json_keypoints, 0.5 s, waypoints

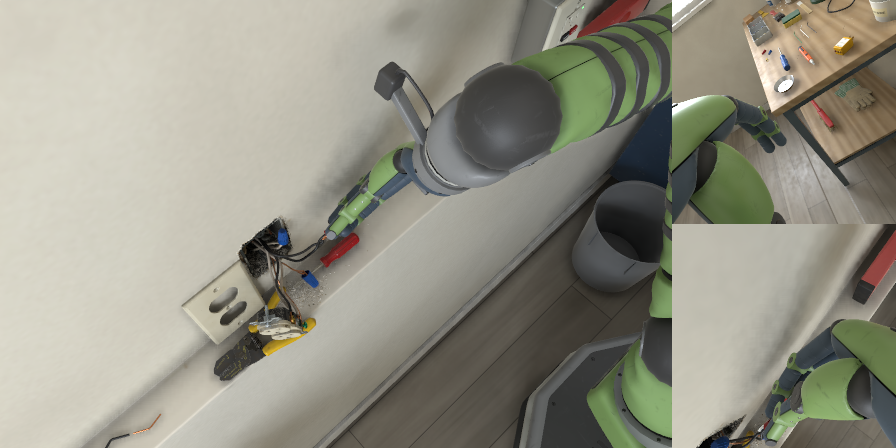R 364 -608 120, 72 -24 -65, -69 -35 -64, 4, tips 15 31 146, 23 49 143, 6 51 144. L 518 -54 126, 0 0 -100, -100 0 0, 118, tips 15 27 141, 23 -110 144, 6 -110 144. Camera 528 -375 688, -25 -37 -89, -75 66 -6
{"right": {"points": [276.7, -579.1, 197.3, 371.7, -604.0, 127.2, 355.4, -612.1, 112.1], "thumb": [14.8, 31.5, 146.0], "index": [22.9, 49.3, 143.0], "middle": [6.2, 50.9, 144.1]}, "left": {"points": [518.1, -53.8, 245.9, 448.8, -53.6, 126.0, 586.9, -53.6, 125.8], "thumb": [15.1, 27.5, 140.9], "index": [23.1, -110.2, 143.8], "middle": [6.1, -110.3, 143.7]}}

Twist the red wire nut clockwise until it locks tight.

{"right": {"points": [276.7, -575.3, 196.0, 372.6, -602.3, 127.6, 354.1, -613.7, 111.7], "thumb": [15.0, 28.8, 146.1], "index": [22.9, 50.7, 143.2], "middle": [6.3, 53.2, 144.3]}, "left": {"points": [518.0, -53.5, 245.9, 448.9, -53.4, 126.0, 587.0, -53.4, 125.8]}}
